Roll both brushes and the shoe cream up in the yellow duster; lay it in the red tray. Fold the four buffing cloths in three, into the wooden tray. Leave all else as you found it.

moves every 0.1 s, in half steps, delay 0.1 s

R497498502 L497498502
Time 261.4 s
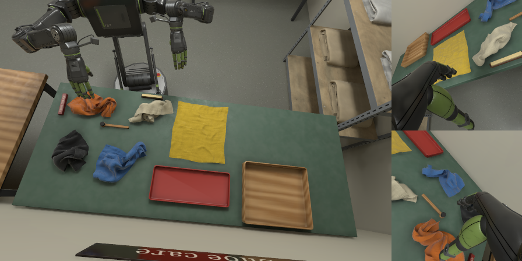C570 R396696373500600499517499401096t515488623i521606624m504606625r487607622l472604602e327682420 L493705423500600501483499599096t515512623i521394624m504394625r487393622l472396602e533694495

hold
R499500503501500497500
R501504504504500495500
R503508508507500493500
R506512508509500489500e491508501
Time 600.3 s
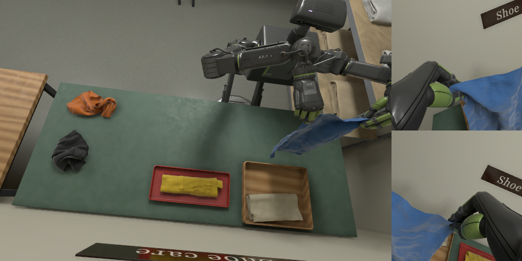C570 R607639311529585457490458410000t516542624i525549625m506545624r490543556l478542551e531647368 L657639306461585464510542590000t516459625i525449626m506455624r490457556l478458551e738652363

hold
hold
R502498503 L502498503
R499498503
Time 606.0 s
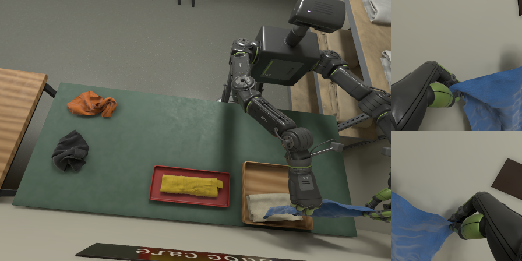C570 R598650240529582451490451413000t516542624i524549625m506545624r490543556l478542551e563658349 L649653234460582458509549587000t516459625i525449626m506455624r490457556l478458551e700659338

R499506498498500501500 L501506497
R499500503
hold
L498498504
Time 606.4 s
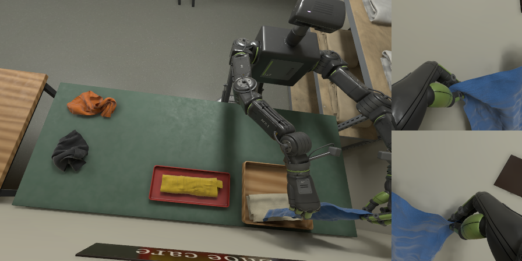C570 R598651239528582450490451414000t516542624i524549625m506545624r490543556l478542551e564658349 L649654233460581457509550586000t516459625i525449626m506455624r490457556l478458551e700660337

hold
R499498506
hold
L499496506
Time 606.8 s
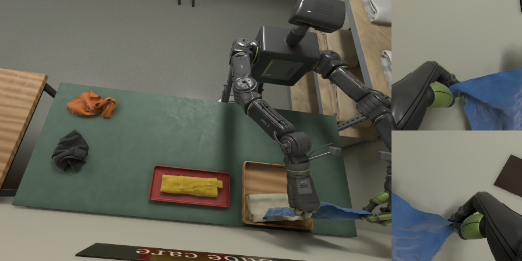C570 R598651239528582450490451414000t516542624i524549625m506545624r490543556l478542551e564658349 L649654233460581457509550586000t516459625i525449626m506455624r490457556l478458551e700660337

hold
L499496506
hold
hold
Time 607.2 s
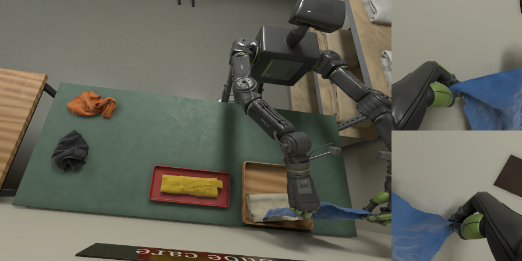C570 R598651239528582450490451414000t516542624i524549625m506545624r490543556l478542551e564658349 L649654233460581457509550586000t516459625i525449626m506455624r490457556l478458551e700660337

hold
hold
hold
hold
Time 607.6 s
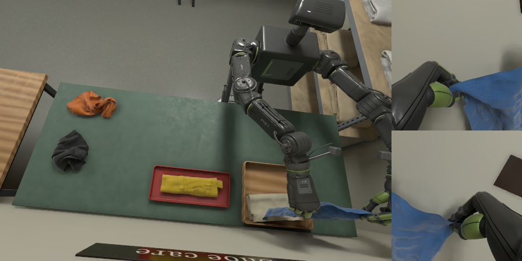C570 R598651239528582450490451414000t516542624i524549625m506545624r490543556l478542551e564658349 L649654233460581457509550586000t516459625i525449626m506455624r490457556l478458551e700660337

hold
hold
hold
hold
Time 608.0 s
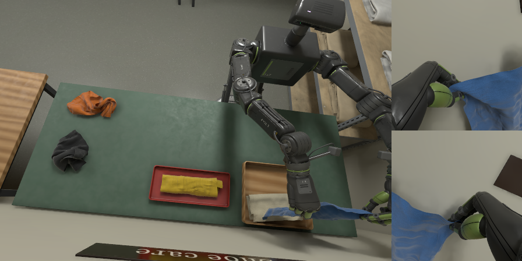C570 R598651239528582450490451414000t516542624i524549625m506545624r490543556l478542551e564658349 L649654233460581457509550586000t516459625i525449626m506455624r490457556l478458551e700660337

hold
hold
hold
hold
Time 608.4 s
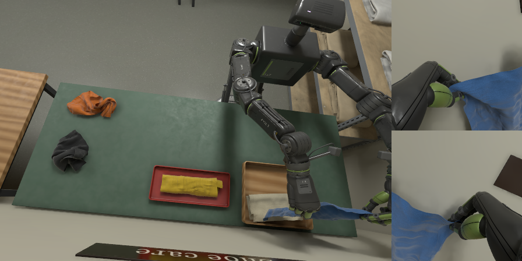C570 R598651239528582450490451414000t516542624i524549625m506545624r490543556l478542551e564658349 L649654233460581457509550586000t516459625i525449626m506455624r490457556l478458551e700660337

hold
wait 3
R495512506502500499500 L495508506502500499500
R488526508 L488518508504500499500
R485534510504500499500e471516500 L487526509504500499500
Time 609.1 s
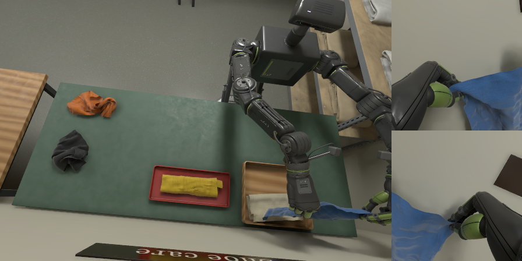C570 R597653239529582451490451413000t516542624i524549625m506545624r490543556l478542551e561660349 L648656234460582458509549587000t516459625i525449626m506455624r490457556l478458551e700661337

R487536516509500499500 L489528515506500498500
R494528526510500498500 L495526525510500498500
R499522534512500499500 L499522534513500498500
R504516541513500498500 L504514541513500498500
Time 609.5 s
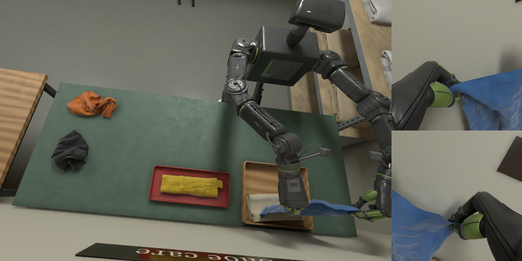C570 R595661243529585456490457410000t516542624i525549625m506545624r490543556l478542551e553663350 L646662237461585463510543590000t516459625i525449626m506455624r490457556l478458551e704662338

R505512543513500498500 L504510544513500498500
R504508544514500500500 L504508544513500498500e520492508
R504506544514500500500 L505508543514502500500e521492510
R504504544515500497500 L506506544516502499500
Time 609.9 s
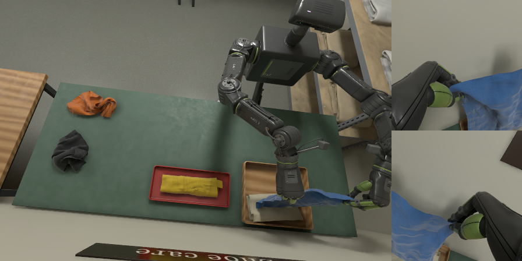C570 R596664252530589465489467406000t516542624i525549625m506545624r490543556l478542551e548663351 L647665246462588472510534594000t516458625i525448626m506455624r490457556l478458551e710661340

R504506544515500497500 L504504544515500497500
R506506544514498500500 L504504544513500498500
R504506544513498498500 L504506544513500498500
R504504541512500499500 L505506543512500499500
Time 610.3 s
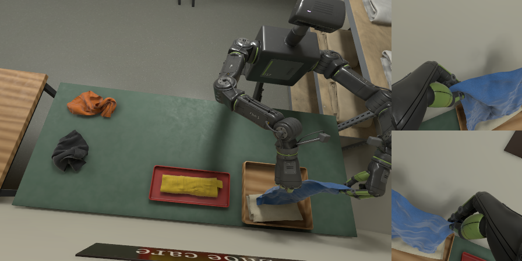C570 R597666262531592475489477403000t516542624i525549625m506545624r490543556l478542551e544663353 L648667256463591482510523597000t517458625i525448626m506455625r490457556l478458551e715661342

R505506538512500499500 L503506539509502499500
R503504532509500499500 L503504532509502499500
R502504523506500498500e492496506 L502502523507500500500
R500500514 L499500513
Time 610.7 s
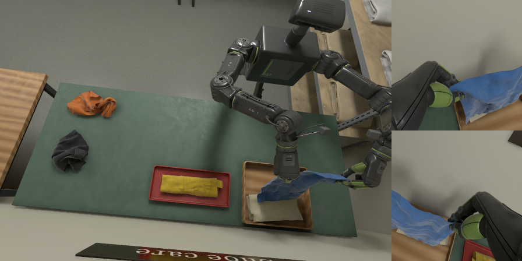C570 R598667269532593481489484402000t516543624i525550626m506545624r490543556l478542551e541663354 L649669263463592488511517598000t517458625i525448626m506455625r490457556l478458551e718661343

hold
hold
hold
hold
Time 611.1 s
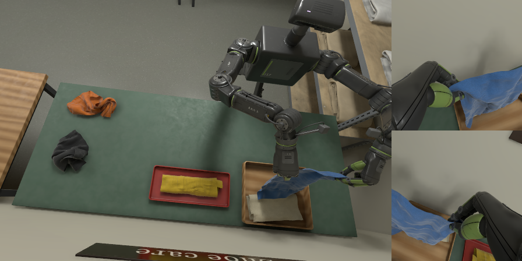C570 R598667270532593482489485402000t516543624i525550626m506545624r490543556l478542551e541662355 L649669264463592489511516598000t517458625i525448626m506455625r490457556l478458551e718661344

R499498503
hold
R498498504
hold
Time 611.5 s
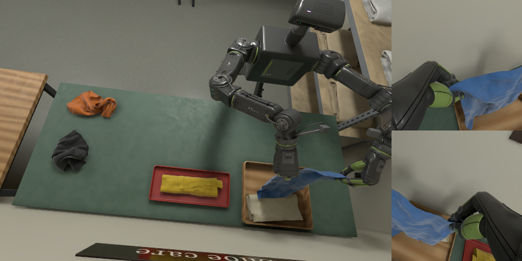C570 R598667270532593482489485402000t516543624i525550626m506545624r490543556l478542551e541662355 L649669264463592489511516598000t517458625i525448626m506455625r490457556l478458551e718661344

hold
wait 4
R501486494496500501500 L501490497497500499500
R500474486493500500500 L501482487493500500500
R501466480491500501500 L501476480490500502500
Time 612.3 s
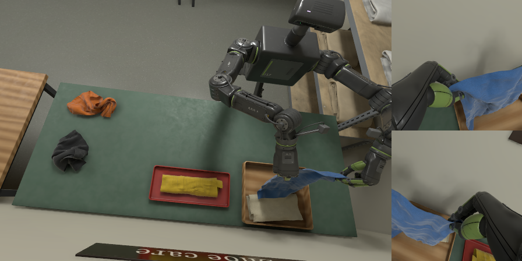C570 R598666269532593480489483402000t516543624i525550626m506545624r490543556l478542551e542661354 L649668263464592488511517598000t517458625i525448626m506455625r490457556l478458551e717661343

R500468476490500502500 L500476476488500501500
R500472471487500502500 L498480470488500501500
R496476466484500501500 L496486466487500502500
R494482463487500502500 L494492463487500502500e484502494
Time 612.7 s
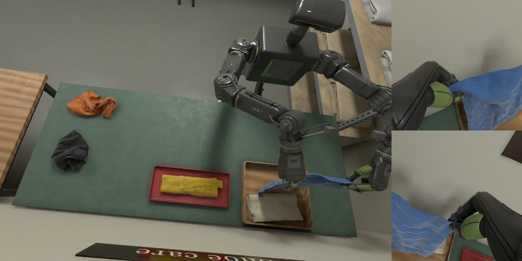C570 R598659262531591472489474404000t516542624i525549625m506545624r490543556l478542551e547660353 L650663256463591480510526596000t517458625i525448626m506455625r490457556l478458551e714660342

R494488463487500502500 L495494462487500502500
R495492462487500502500 L495494462487500502500
R495494462488500501500 L494496463487500502500
R495494462487500502500 L494496460487498502500
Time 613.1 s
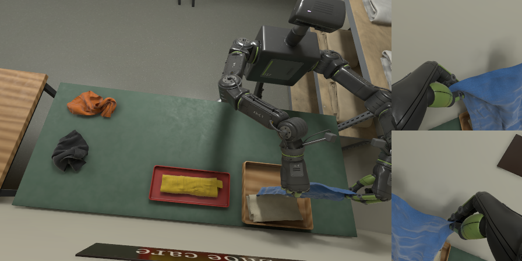C570 R597657252530588464490466407000t516542624i525549625m506545624r490543556l478542551e552660351 L648663247462588471510535593000t517458625i525448626m506455624r490457556l478458551e710661340

R494498463484502501500 L494500463487498502500
R493512473488502501500 L495512472488500501500
R496526483 L496524483
R499526503502500499500 L499526503501500502500
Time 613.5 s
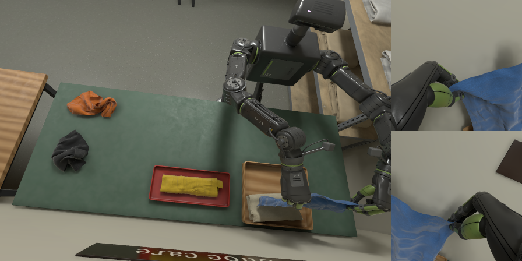C570 R596659244529585457489458410000t516542624i525549625m506545624r490543556l478542551e554662349 L648665239461585464510542590000t516458625i525448626m506455625r490457556l478458551e706664338

R502522520509500499500 L502522520507500500500
R502514538512500499500 L505514535510500498500
R504504544510500498500e477496509 L504504544512500496500
R503500547510500498500 L503500547512500499500
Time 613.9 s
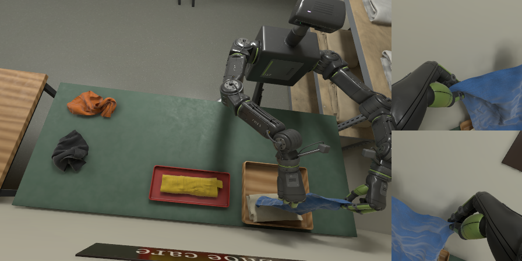C570 R597664249530588462489464408000t516542624i525549625m506545624r490543556l478542551e549663351 L648670243462587469510537592000t517458625i525448626m506455625r490457556l478458551e711665339

R503500547512500499500 L503502547512500499500e522490511
R505504545513500498500 L506504544513500498500
R506504544513498498500 L505504545513500498500
R504504544512498499500 L505504545512502499500
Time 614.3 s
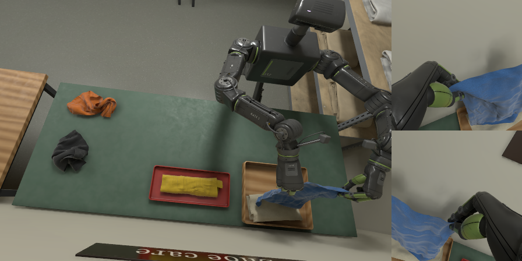C570 R598665259531590470489472405000t516542624i525549625m506545624r490543556l478542551e545663353 L649670253462590477510528595000t517458625i525448626m506455625r490457556l478458551e716663342

R504502544512500499500 L504502544510502498500
R504500544513500498500 L504502544512500496500
R504500541510500498500 L504502541512500499500
R503500532509500499500 L503500532509500499500
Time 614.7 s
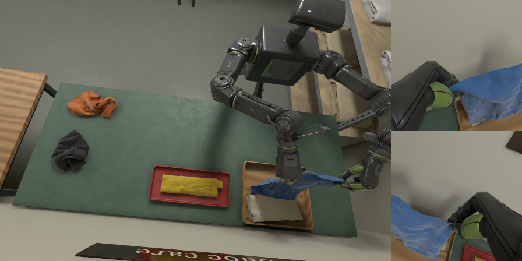C570 R599666268532592478489481403000t516543624i525550626m506545624r490543556l478542551e541662354 L650672263464592485511520597000t517458625i525448626m506455625r490457556l478458551e721663344

R502500523507500500500 L502500523506500498500
R500498514 L500498514504500499500
hold
R499498503
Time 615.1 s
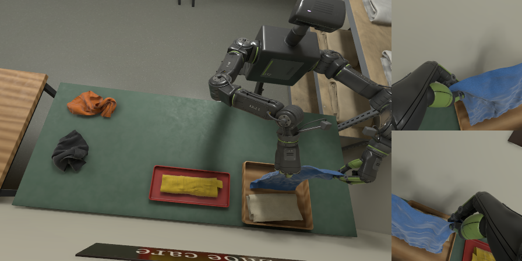C570 R599666273532593482489484402000t516543624i525550626m506545624r490543556l478542551e540662355 L651672267464593489510516598000t517458625i525448626m506455625r490457556l478458551e722663345

hold
hold
hold
hold
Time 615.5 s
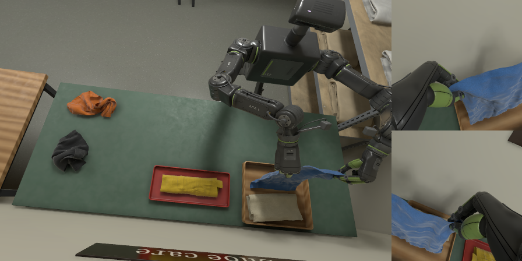C570 R599666272532593482489485402000t516543624i525550626m506545624r490543556l478542551e540662355 L651672267464593489511516598000t517458625i525448626m506455625r490457556l478458551e721663345

hold
hold
hold
R502510510 L501510512
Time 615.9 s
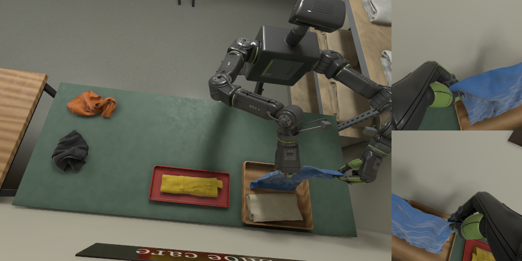C570 R599666272532593482489485402000t516543624i525550626m506545624r490543556l478542551e540662355 L651672267464593489511516598000t517458625i525448626m506455625r490457556l478458551e721663345

R503522518502500499500 L503522518
R502530523e482514505 L503530522503500501500
R503534525e480516506 L504534527
R504536527502500499500e480516506 L504534527e522512511
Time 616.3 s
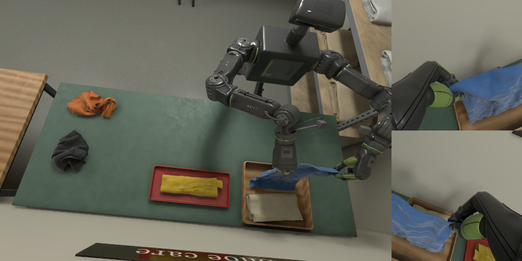C570 R600673277532593482489485402000t516543624i525550626m506545624r490543556l478542551e536665356 L651679271464593490510515598000t517458625i525448626m506455625r490457556l478458551e726666346

R502536528 L504534527
R503536529 L502534528502502499500
R503534529 L502534528
R502532530501500502500 L503534529
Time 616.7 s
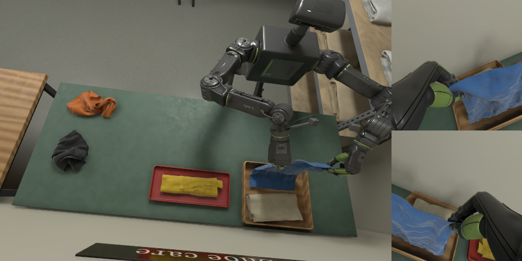C570 R601681283533593483488486402000t516543624i525550626m506545624r490543556l478542551e531669358 L652687277464593491511514598000t517458625i525448626m506454625r490457556l478458551e731669349

R502532530 L503534529501500502500
R503534529 L502534528
R503536525 L503536525
R499538513 L499538513
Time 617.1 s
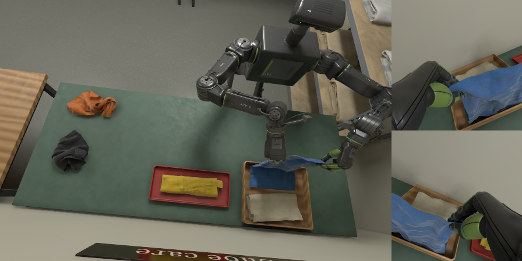C570 R602689288532593483488486402000t516543624i525550626m506545624r490543556l478542551e528674360 L653695282464593491511514598000t517458625i525448626m506454625r490457556l478458551e735673352

R496538498 L498538497
R497534482 L495534482e493508493
R497530471 L494528470
R495524465 L495522465
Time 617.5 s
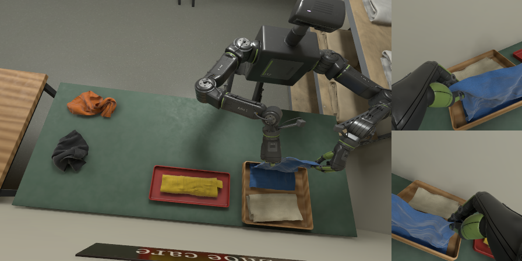C570 R601697285532593484489487402000t516543624i525550626m506545624r490543556l478542551e528678359 L652703279464593491511514598000t517458625i525448626m506454625r490457556l478458551e734676351

R494520463e510504493 L497518463
R494518463e512502492 L494518463
R495516465e515508490 L494518463
R495518465e516512489 L494516463
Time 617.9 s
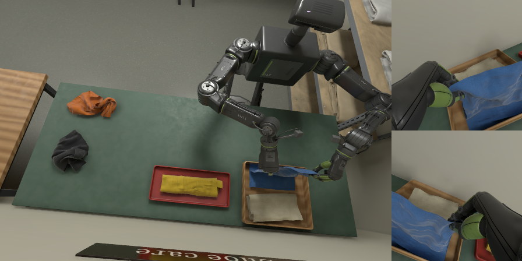C570 R600702276532593484489486402000t516543624i525550626m506545624r490543556l478542551e531679357 L651708270464593491511514598000t517458625i525448626m506454625r490457556l478458551e730678347

R494520463 L495520465
R494518463 L494518463
R494522467 L494518467
R497512482 L496510481
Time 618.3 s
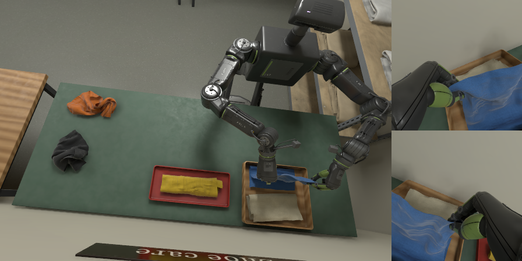C570 R599707267532593484489487402000t516543624i525550626m506545624r490543556l478542551e535682354 L650713261464593492511513598000t517458625i525448626m506454625r490457556l478458551e725680344

hold
R501496504 L501496504497498499500
hold
hold
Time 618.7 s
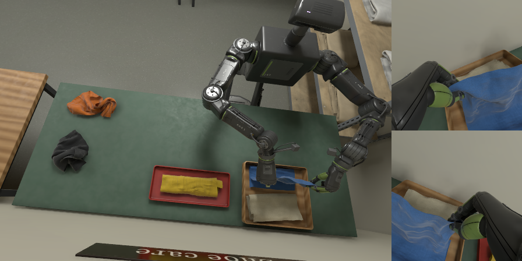C570 R599707267532593483489486402000t516543624i525550626m506545624r490543556l478542551e535682354 L650713261464593490511514598000t517458625i525448626m506455625r490457556l478458551e725681343

R498498501
hold
L498498501
hold
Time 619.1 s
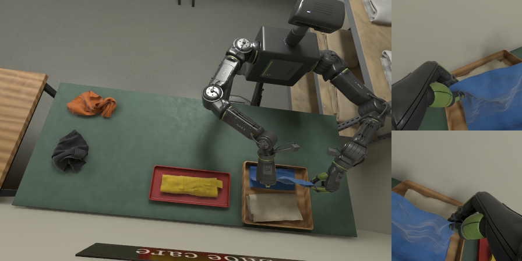C570 R599708266532593483489486402000t516543624i525550626m506545624r490543556l478542551e535682354 L650713260464593490511514598000t517458625i525448626m506455625r490457556l478458551e724681343

R498498501
R498498501
L500498500
hold
R499500498 L499498498
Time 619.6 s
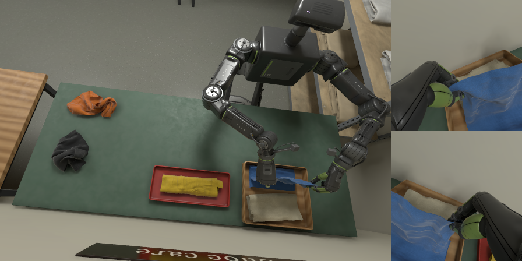C570 R599708266532593483488486402000t516543624i525550626m506545624r490543556l478542551e535683354 L650713260464593490511514598000t517458625i525448626m506455625r490457556l478458551e724681343

R497508485 L497506485
R497516471497500499500 L494516470
R494522463 L494522463498500501500
R494522463 L494522463e471510486
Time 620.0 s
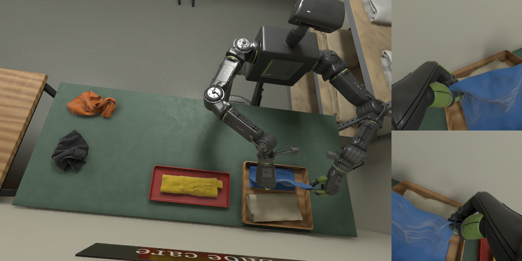C570 R599710261532593483489486402000t516543624i525550626m506545624r490543556l478542551e539685352 L649716255464593490511514598000t517458625i525448626m506455625r490457556l478458551e720683341

R495518465498500501500 L495518465e469508483
R494520467 L495518465497500499500e465510485
R494526467497500499500 L496522466
R496524469 L496522469496500501500
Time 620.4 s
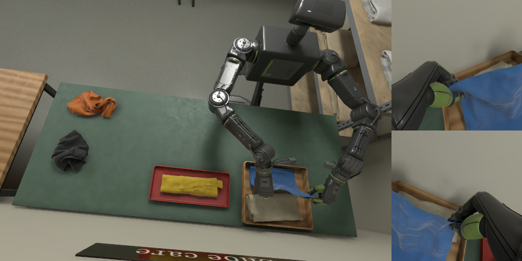C570 R597716253532593482489485402000t516543624i525550626m506545624r490543556l478542551e545687350 L649721246464593489511516598000t517458625i525448626m506455625r490457556l478458551e713685337

R496530481496500501500 L495528479
R498534497494500502500 L497532495494500502500
R500532517491500501500 L499526513491500501500
R504526534491500501500 L503524529493498500500
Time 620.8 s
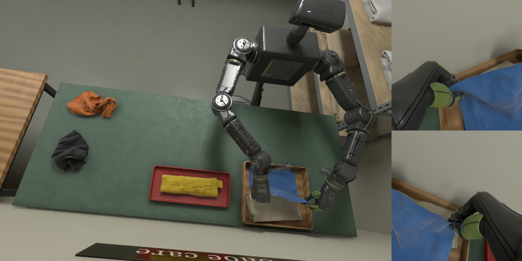C570 R597723249532593479489482402000t516543624i525550626m506545624r490543556l478542551e544691350 L648728242463592486511519598000t517458625i525448626m506455625r490457556l478458551e712689337

R505522543493500500500 L503518537493500500500
R504520544494500499500 L503516537494500502500
R502520542496500501500e471514518 L504516534494500502500
R505520543496500501500e476510514 L504516534496500501500
